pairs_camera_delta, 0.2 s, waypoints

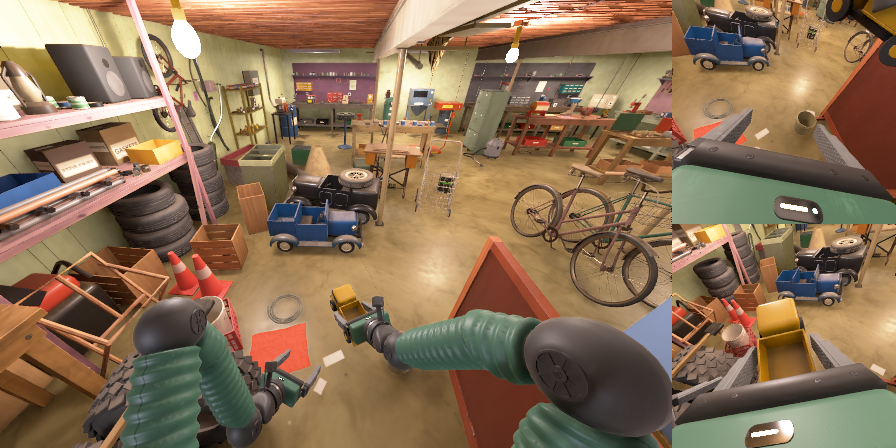R 49 281 723, -34 4 94, 91 -24 34, 88. L -112 454 737, 34 4 94, 91 23 -34, 105. Base. Head 0 35. Camera 1860, 0 -82 -58

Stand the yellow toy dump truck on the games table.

R: position x=+0 y=+0 z=-2 rotation rx=+0.0 ry=-0.4 rz=-0.5 grip=-8 | L: position x=+0 y=+0 z=-1 rotation rx=+0.0 ry=-0.2 rz=-0.2 | base forward=+104 left=-16 turn_left=-0.4 | head pan=-0.4 tilt=+0.0
